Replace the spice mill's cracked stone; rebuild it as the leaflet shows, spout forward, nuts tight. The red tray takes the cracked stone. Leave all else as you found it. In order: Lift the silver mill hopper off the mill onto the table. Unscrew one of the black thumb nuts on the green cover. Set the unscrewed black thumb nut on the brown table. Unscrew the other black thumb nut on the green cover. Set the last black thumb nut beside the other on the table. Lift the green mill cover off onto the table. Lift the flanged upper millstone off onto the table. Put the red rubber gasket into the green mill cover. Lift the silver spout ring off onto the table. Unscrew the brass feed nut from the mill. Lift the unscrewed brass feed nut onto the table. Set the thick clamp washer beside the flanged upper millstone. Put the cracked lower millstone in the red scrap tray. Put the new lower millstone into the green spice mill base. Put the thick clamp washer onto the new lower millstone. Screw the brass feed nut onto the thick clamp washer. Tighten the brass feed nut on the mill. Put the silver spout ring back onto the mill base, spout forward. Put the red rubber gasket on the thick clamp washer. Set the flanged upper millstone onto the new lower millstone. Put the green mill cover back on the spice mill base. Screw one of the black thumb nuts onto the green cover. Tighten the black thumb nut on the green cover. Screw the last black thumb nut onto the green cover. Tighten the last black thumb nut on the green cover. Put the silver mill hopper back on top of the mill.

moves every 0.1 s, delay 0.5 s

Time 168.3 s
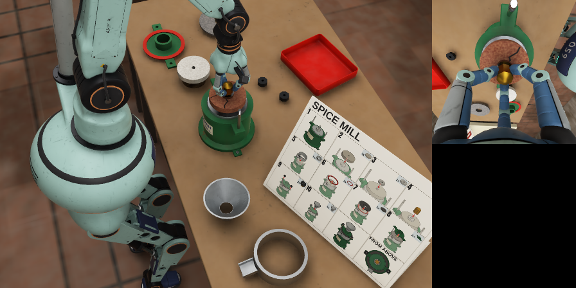C555 R506773486500600500400500504020t500482646i519509647m488508645e451646468

R500498499t500516491i472486482m520491487
R500490499
R500481502500501500500t501516492
R501477514500505500500t501513494i475487485m517492490
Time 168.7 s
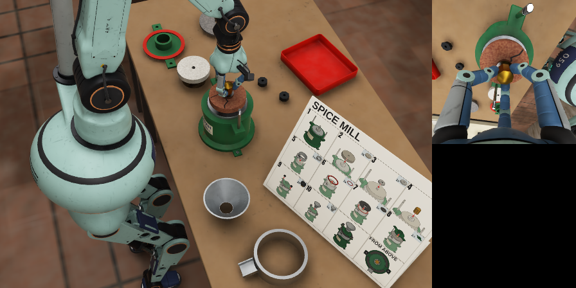C555 R506773486500600500400500495020t500482646i520508647m489509645e450646468

R503480527500510500500t501510496i478490488m513495493
R506488538500515500500t501512495i476489486m516493491
R507496544500517501500t501514493i472487482m518492489
R507502548500518501500t501516492i470485481m520491488
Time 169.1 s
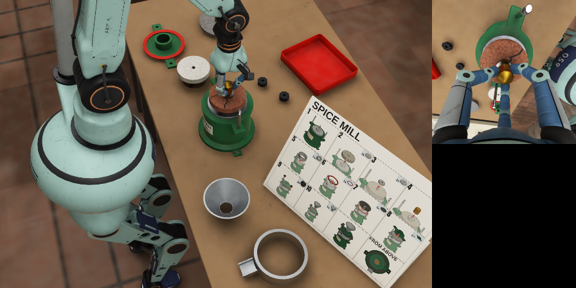C555 R506771486500600500400500495020t500482645i519509647m489509645e449646467

R506507548501518500500t501516492i471486482
R506512547501518500500t501516492
R507515546501518500500t501516492m520491488
R507519546501518500500
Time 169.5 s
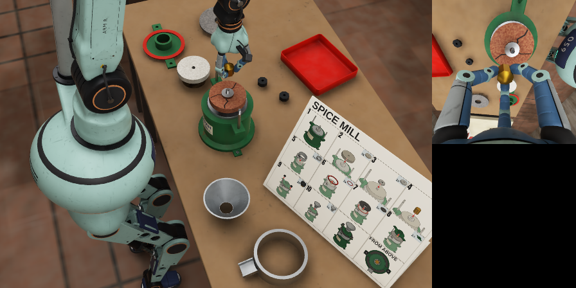C555 R507763497500600500400500510020t500482646i519509647m488509645e447645467

R506524546501518500500
R506529544501517500500t501515492
R506534542501516500500t501515492i471486482
R505538536501514500500t501515492
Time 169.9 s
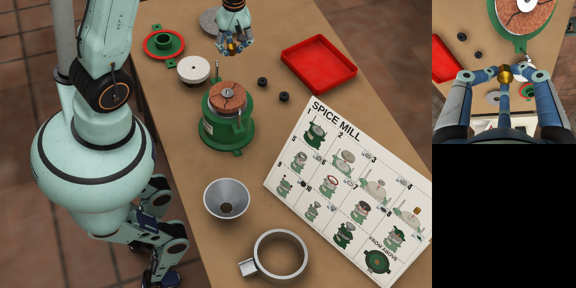C555 R511766518500600499407500536020t500482646i519510647m488509645e457649476

R505543531501512500500t501515493
R504547525501509499500t501515493i471486482
R503550518501507499500t501515492
R501547510501504500500t501515492m519491488
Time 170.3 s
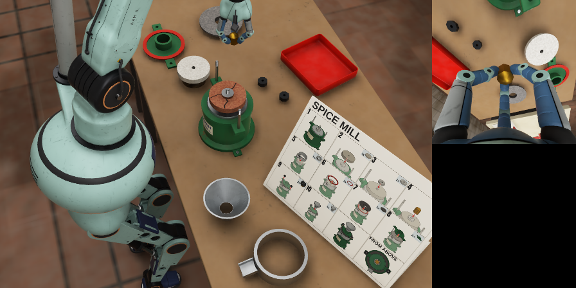C555 R514776538499600499420500560020t500482646i519510647m488509645e468657491

R500542504501502500500t501515492
R501531500t501515493i471486481
R501520499t502514493
R500513499t502514493
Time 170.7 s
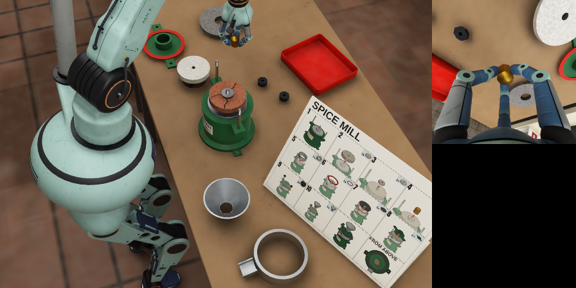C555 R516794552499600499432500573020t500482646i518510647m488509645e477670505

R499510500t502514493
R500505500t502514493
Rt502514493
Rt502515493
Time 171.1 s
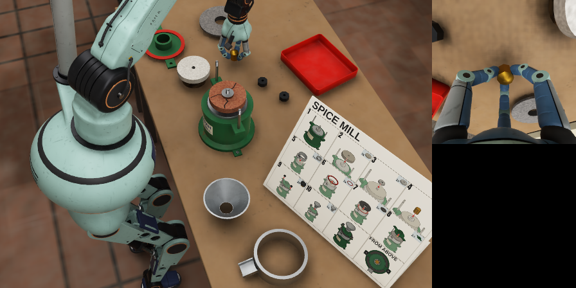C555 R516812555499600500435500576020t500482645i518510647m487508645e483681513

Rt502515493
Rt502514493i476488486m519493489
Rt501503499i482491491m511497496
Rt501480506i507505504m486510506
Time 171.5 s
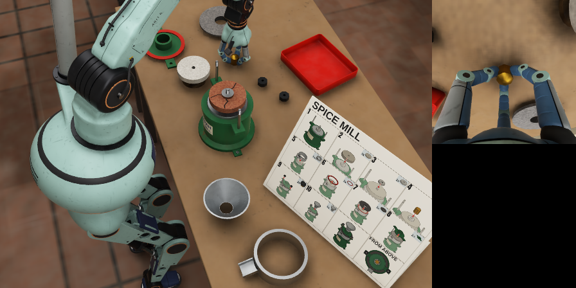C555 R516816555500600500435500576020t500482645i517510646m487508645e484684514

Rt500458507i533519506m467520507
Rt500445501i551529501m452528502
Ri545525497
Rt500476494i531517494m470517494
Rt500489496i515508494m482510494
Ri506503497m488506495
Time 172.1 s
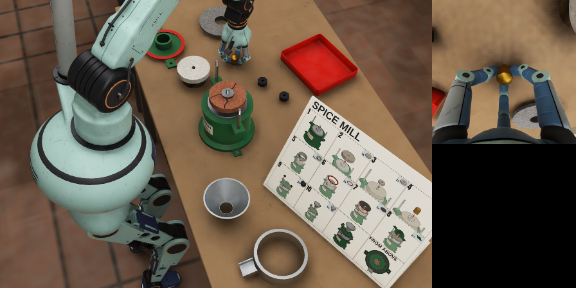C555 R516816555500600500435500576024t500478647i517511647m485509647e484684514

Rm496502498
Rt500503500i496498500m503498500
R500492500t500517500i489493500m512493501
R500483500t500514500i489494500m512493500
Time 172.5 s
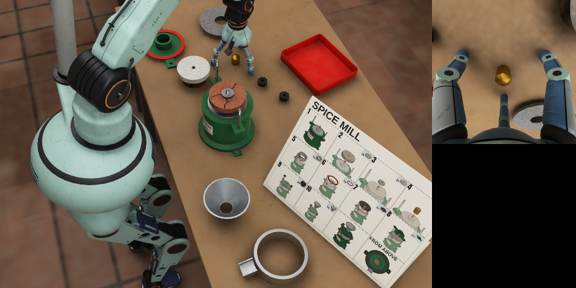C555 R516817555499600500435500576133t500424649i565538649m438536650e485684514

R500476500t500510500i490494500m510494500
R500472500t500504500i490494500m510494500
R500465498500501500500t500503500i489494500m511494500
R500457496500502500500t500504500i489494500m511494500
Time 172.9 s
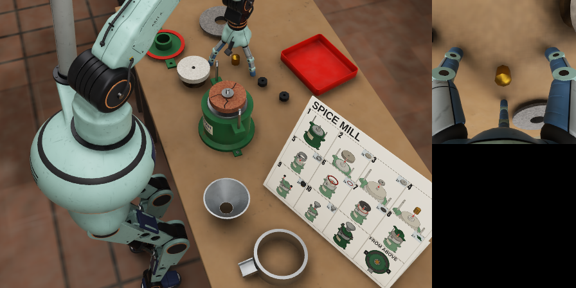C555 R516817555500600500435500576142t500419646i570541646m429541646e484684514

R499453490500504500500t500506500i489494500m510494500
R498451484499506500500t500508500i489494500m511494500
R497452477499508501500t500509500i490494497m510494498
R496455470500511501500t500509500i490494493m510494494
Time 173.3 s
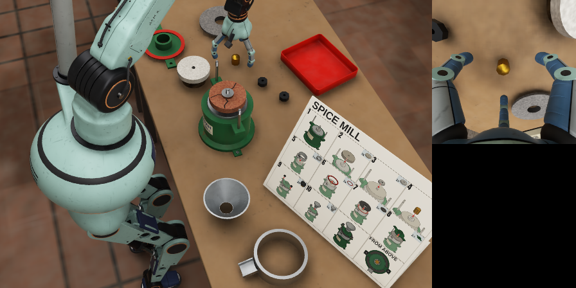C555 R516807554500600500435500576115t500434647i556532647m443533647e481678511

R496461464500514500500t500509500i488493487m510494490
R495466460499515500500t500508499i491495489m510494488
R495471456499517501500t500511494i497498494m504498494
R495475454499518501500t500512490i499499498m503498496
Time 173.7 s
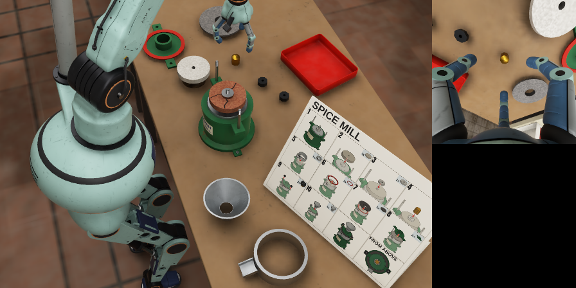C555 R516787550500600500440500580090t500441647i543525647m456525647e474665501

R494481453499518501500t500512488
R494485452499518500500t500510495i496498498m504498497
R494490452499518500500t500499502i499500500m501500500
R494494451499519501500t500500499
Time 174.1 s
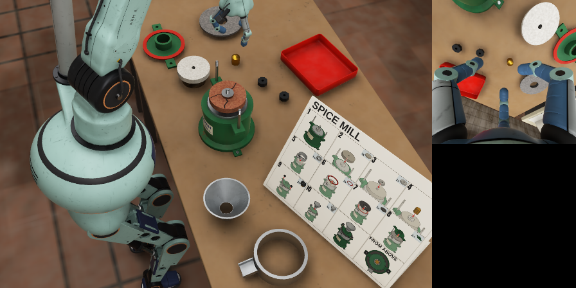C555 R513769535501600501457499590060t500452647i528516635m470517637e464654486

R495499451499519501500t500502498i497498499m503498499
R495504452499518500500t500508495i491495495m509494495
R495513460499515500500t500501498i501500500m499500500
R496522471499512500500t500499498
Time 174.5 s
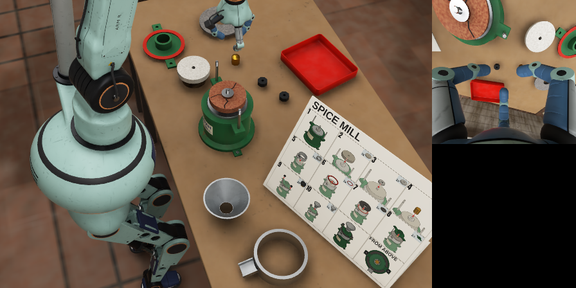C555 R511760515500600501483499598047t500468635i527515633m473515633e453647473

R499523483499507500500
R500518494
R500511499m499501500
hold
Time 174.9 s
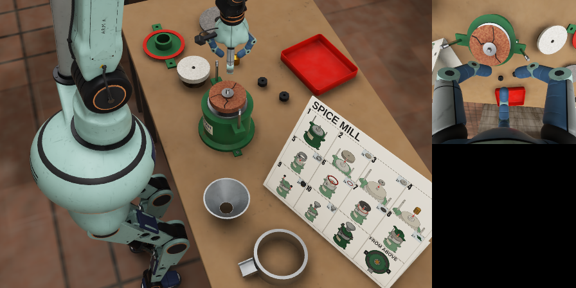C555 R508759494500600501510499599039t500470634i523513631m477513631e443645466

hold
R500500500
hold
hold
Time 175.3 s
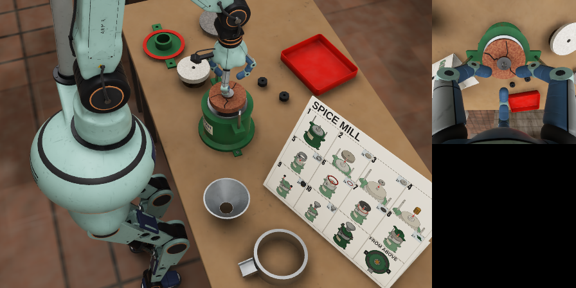C555 R507768485500600501521499598045t500469632i526515632m474515633e447645466

R499508500
R499516500
R500521500
R500523500
R500520500
R500514500
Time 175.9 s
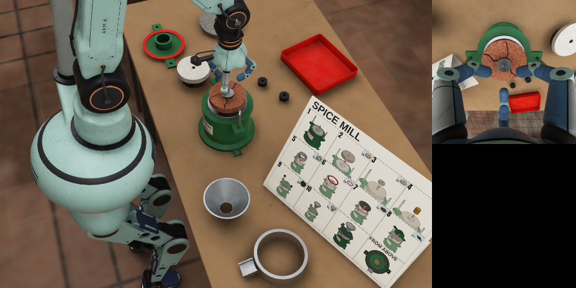C555 R507769485500600500521500598045t500469632i526515632m473515632e447645467

R500506500
hold
hold
Rt500510500i490494500m510494500
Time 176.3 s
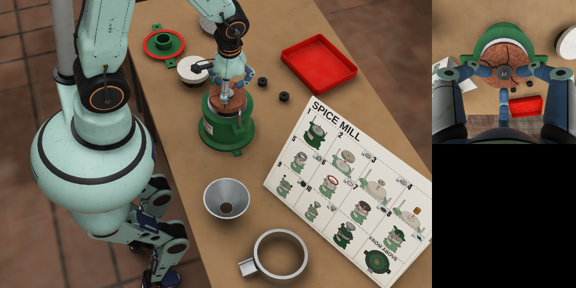C555 R506777485500600500521500598045t500469632i526515632m473515632e454647469

hold
Ri493496500m507496500
Rt500501499i499500498m501499498
Rt500502498i496498496m504498496
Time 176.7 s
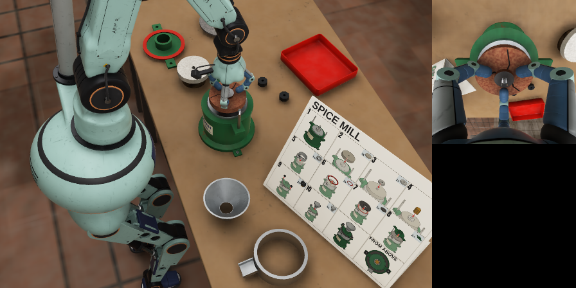C555 R506781485500600500521500598045t500469632i527515632m473515632e458648470

Rt500505496i492496494m507496494
Rt500505497i493496496m507496496
Rt500506498i492496497m508496497
hold
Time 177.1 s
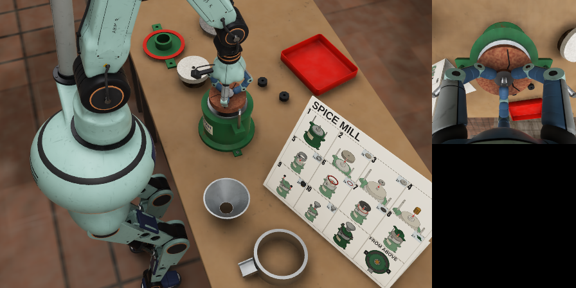C555 R506781485500600500521500598029t500477633i520511633m480511633e457648470

Ri492496496
hold
R500495500
R500485500
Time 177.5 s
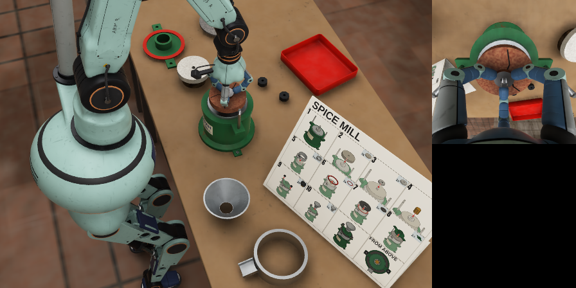C555 R506781485500600500521500598028t500478631i519511631m481511631e458648470

R500475500
R500469500
R503470508
R508476521499500501500
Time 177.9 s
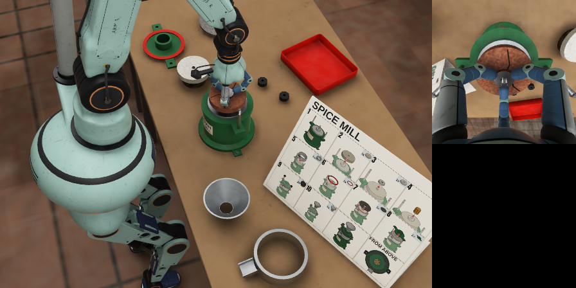C555 R506781485500600500521500598028t500478632i519511632m481511632e458648470

R513486535
R517498545
R519506550
R519512551500500501500
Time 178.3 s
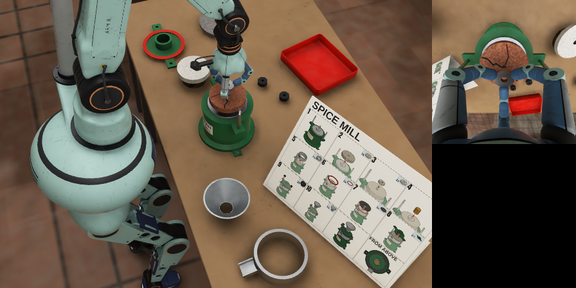C555 R506771485500600501521499598028t500479632i519511632m481511632e449646467

R518516549
R518519549500500500500
R517520548
R517522548
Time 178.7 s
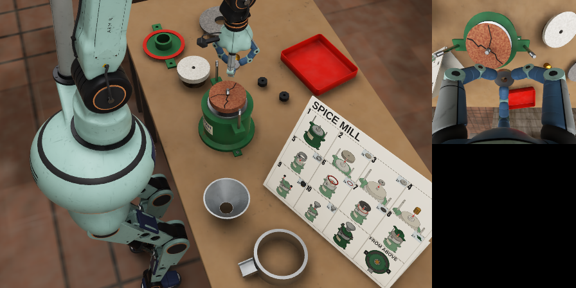C555 R512765499500600499521501598028t500479632i519511632m481511632e452647470

R517524548
R517526547500500500500
R517527545
R517528544
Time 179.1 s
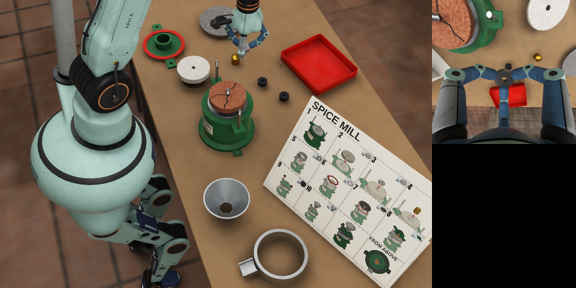C555 R520771521498600497521503598028t500479632i519511632m481511632e467654483

R517530544501500500500
R516533542
R515536541
R514538538500500500500
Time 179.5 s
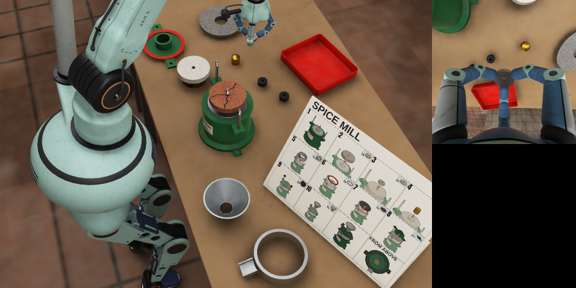C555 R528781542498600497521504598028t500479632i519511632m481511632e478666497

R512540530
R509543521
R505538511
R502527503
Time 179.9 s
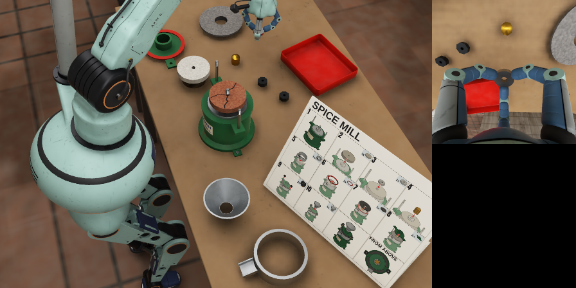C555 R535794561497600496521504598028t500479632i519511632m481511632e486683512

R501515500t500506496m507497496
R501506500
hold
hold
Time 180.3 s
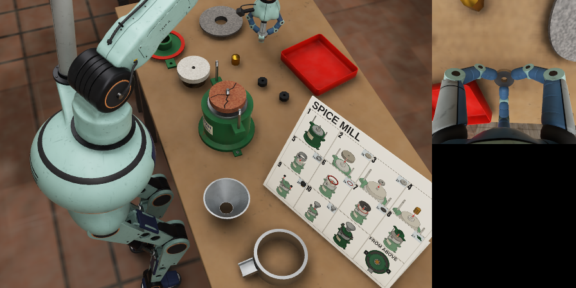C555 R540811574496600495521505598028t500479632i519511632m481511632e492704522

R500500499
R500501499500500499500
R500503500499500499500
R500504500499500499500
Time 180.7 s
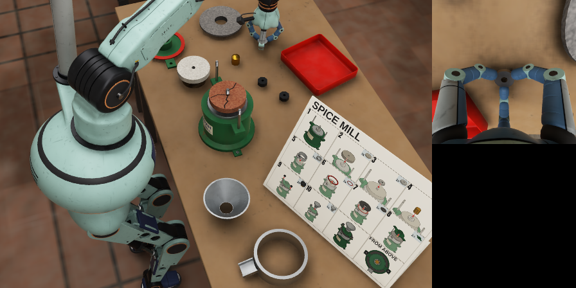C555 R541819575497600496521505598028t500479632i519511632m481511632e493710524

R500505500
R500505500
R500505500
R500500500
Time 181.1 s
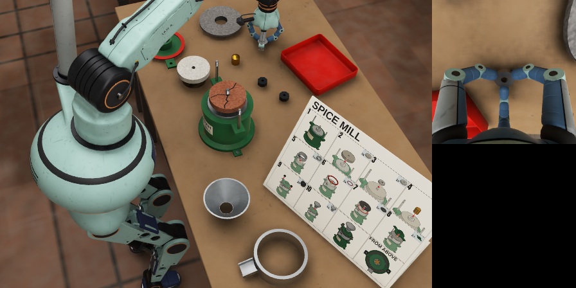C555 R541819575498600496521504598028t500479632i519511632m481511632e493709524

hold
R500500500
hold
hold
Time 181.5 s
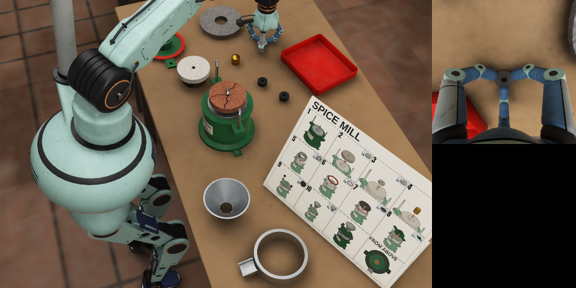C555 R541821575499600495521505598028t500479631i519511632m481511631e493710524

hold
Rt500504498i495497498m505498499
Rt500501500i499499500m501499500
Rt500498500i501501500m499501500
Rt500496500i503502500m497502500
Rt500493500i506503500m494503500
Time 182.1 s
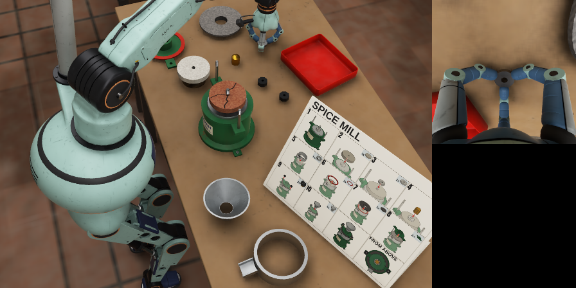C555 R541821575498600495521505598028t500479631i519511632m481511631e493710524

Rt500492500i507504500m492504500
Rt500495501i507504501m492504501
Ri506504501m493503501
Rm495503501
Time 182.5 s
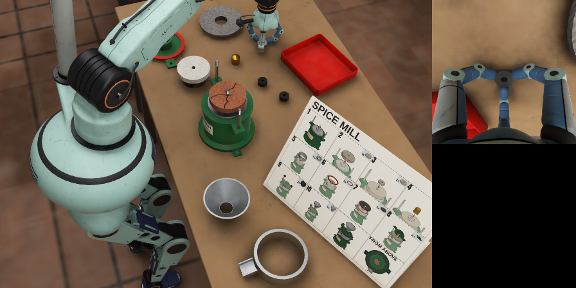C555 R541821575498600495521505598030t500477632i520512632m480512632e493710524

R500500500i503502501
R500498500m498501501
R500489500
R500481500i498499500m502499501
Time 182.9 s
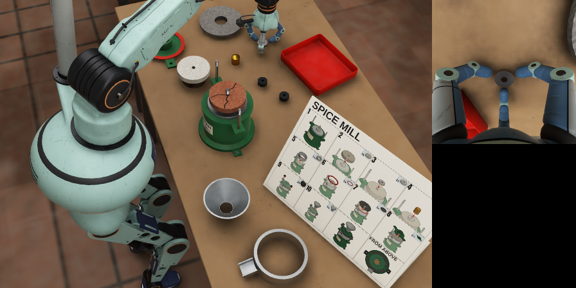C555 R541820575499600495521505598046t500469632i527515632m473516632e493710524

R500480500i497498500m504498500
R500486500
R500493500
R500498500
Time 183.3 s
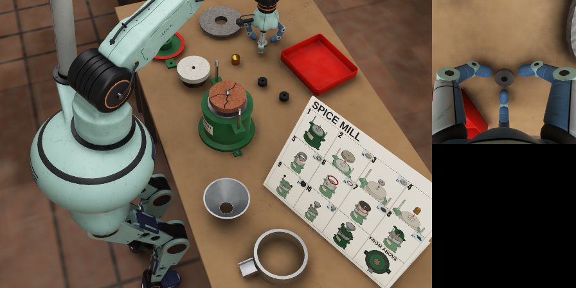C555 R541820575498600495521505598051t500469633i530517633m469518632e493710524

hold
hold
R500491500t500497504i508505510m492505510
R500481499t500487512i516509513m484509513
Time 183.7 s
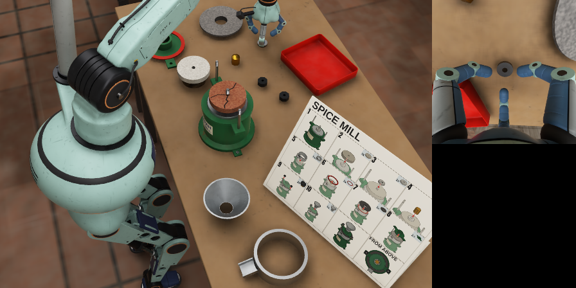C555 R541812575499600495521505598047t500469633i527516633m472516633e492705523

R499472496t500470512i527515511m473515511
R497466492t500468508i525514505m475514505
R493462482
R489461471t500489500
R487463464
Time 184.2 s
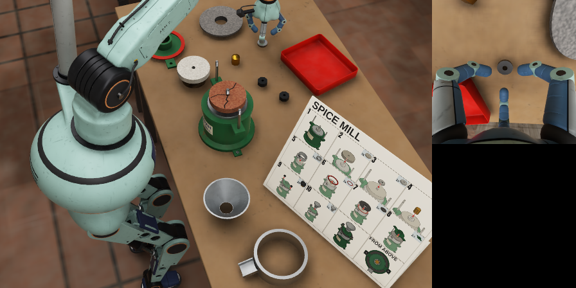C555 R541809575499600495521505598055t500467635i532518639m468518639e491704523

R486468461500500500500
R485471458
R484473456500500501500
R484475455
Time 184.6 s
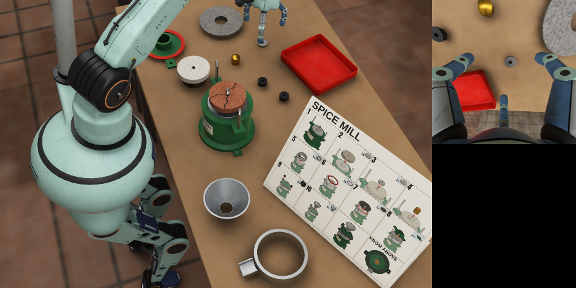C555 R538794569499600496521505598118t500434647i559534647m441534647e488692518

R483477454500500500500
R483478453500500500500
R483480453500500501500
R483482453500500501500
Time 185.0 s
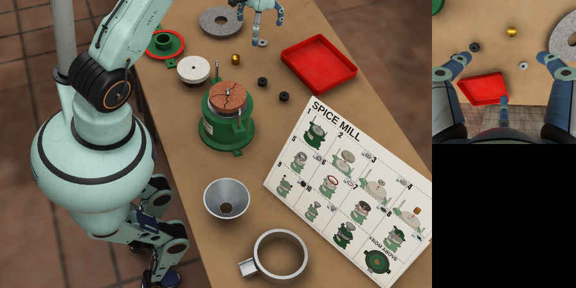C555 R532780552500600497521503598121t500431647i560534647m440534647e481673505

R483483453500500500500
R483485452
R482487452
R482489450500500501500
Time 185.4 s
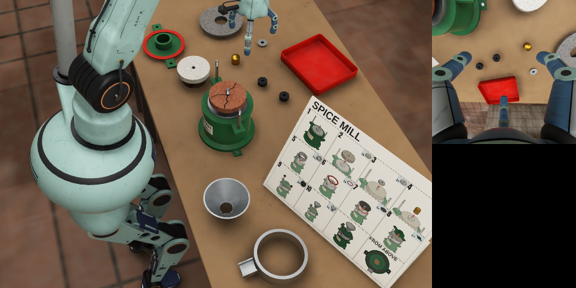C555 R524770532500600498521502598121t500431647i560534647m440534647e471658490

R483492452
R484498456500500500500
R486504461
R491509473
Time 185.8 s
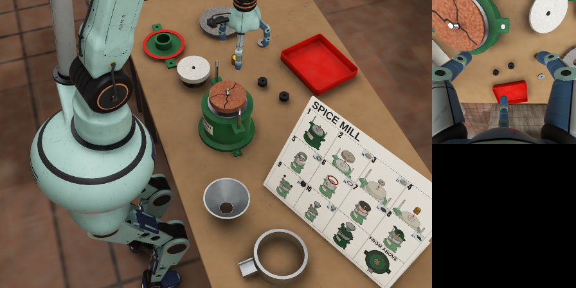C555 R516763511500600499521501598121t500431647i560534647m440534647e459650476

R496511487
R499508495
hold
hold
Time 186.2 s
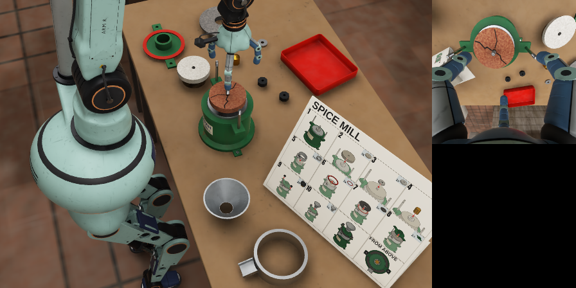C555 R508761491500600501521499598122t500431647i560534647m440534647e446645466

hold
hold
R500507501
R499514502
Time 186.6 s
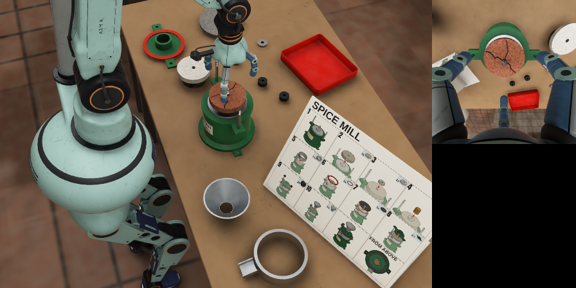C555 R507764485500600500521500598122t500431647i560534647m440534647e444645466

R500520502
R500524501
R500525500
R500523500
R500518500
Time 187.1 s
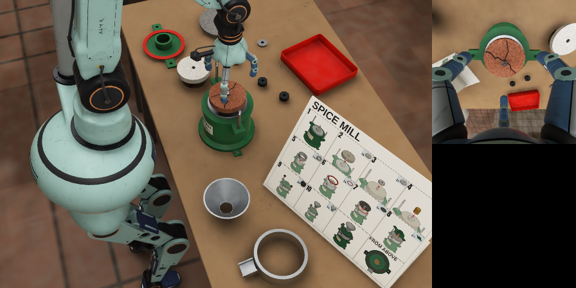C555 R506766485500600500521500598122t500431647i560534647m440534647e445645466

R500512500
R500506500
R499502499
hold
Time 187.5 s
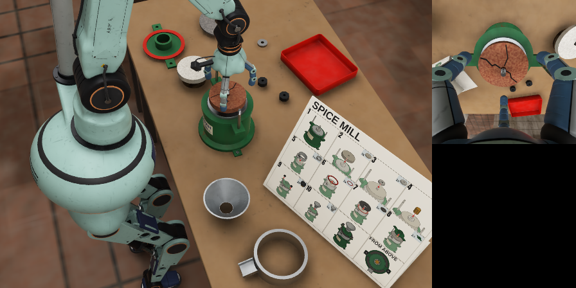C555 R506776486500600500521500598122t500431647i560534647m440534647e453647469

hold
Rt500508500i495497500m505497500
Rt500514500i489494500m511494500
Ri489494500m511494500
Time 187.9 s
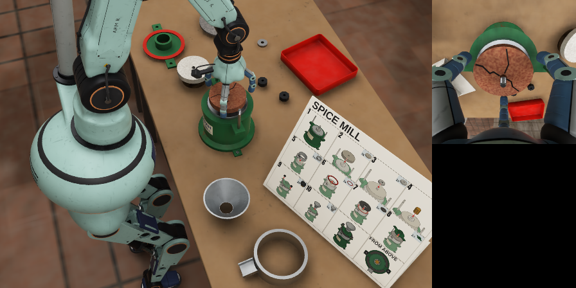C555 R506781486500600500521500598122t500431647i560534647m440534647e458648470

Ri489494500m511494500
Rt500493500i499500500m501499500
Rt500502501i489493500m512493500
Rt500513500i477487498m524486498
